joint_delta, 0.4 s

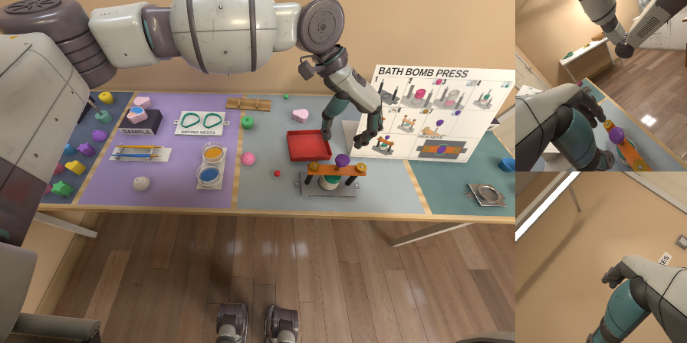R joints 40 51 45 133 73 -62 91, 528 -435 654, 63 78 5, 76 -62 20, 119, tips 21 -14 152, 30 130 154, 6 130 155. L joints 111 23 -89 104 110 -55 -25, 542 -188 214, -15 -4 -99, 20 98 -7, 55, tips 21 -20 153, 34 -96 155, 9 -96 155. Torso joints 466. Base. Head 4 59. Camera 192 5 590, 52 4 -85, 8 -100 0

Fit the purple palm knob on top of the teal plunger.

R498498499500499500499500t500500500 L475534504454537522557499t500501500i500500500m500500500 T501 B500500500
